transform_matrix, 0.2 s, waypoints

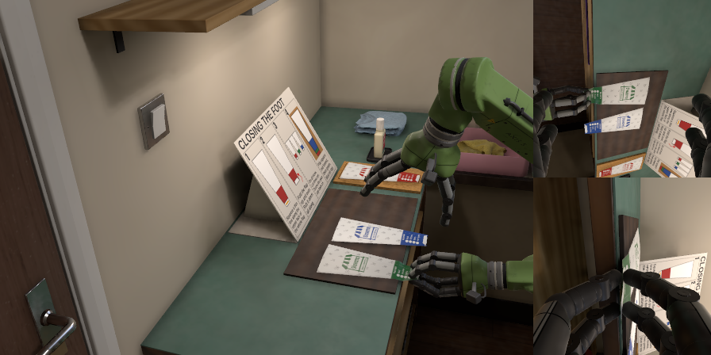R 610 203 789, 98 -1 -18, 17 0 98, 0, tips 18 -7 148, 18 9 148, -18 7 149, -18 -9 148. L 629 348 1064, 32 -18 -93, 95 6 32, 126, tips 19 74 147, 18 -74 146, -18 -74 146, -18 74 146. Base. Camera 542 1229 1572, 33 -82 -46, -94 -34 -6
right matrix: 0.006 0.175 0.985 0.610 1.000 -0.002 -0.006 0.203 0.001 0.985 -0.175 0.789; gripper: 0.000; thumb: 0.018 -0.007 0.148; index: 0.018 0.009 0.148; middle: -0.018 0.007 0.149; ring: -0.018 -0.009 0.148
left matrix: 0.002 0.946 0.324 0.629 0.982 0.060 -0.181 0.348 -0.191 0.318 -0.929 1.064; gripper: 0.126; thumb: 0.019 0.074 0.147; index: 0.018 -0.074 0.146; middle: -0.018 -0.074 0.146; ring: -0.018 0.074 0.146
base: 0.000 0.000 0.000

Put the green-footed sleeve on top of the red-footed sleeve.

right thumb: 0.018 -0.001 0.146; index: 0.018 0.001 0.145; middle: -0.018 0.000 0.145; ring: -0.018 -0.003 0.145
left thumb: 0.019 0.075 0.147
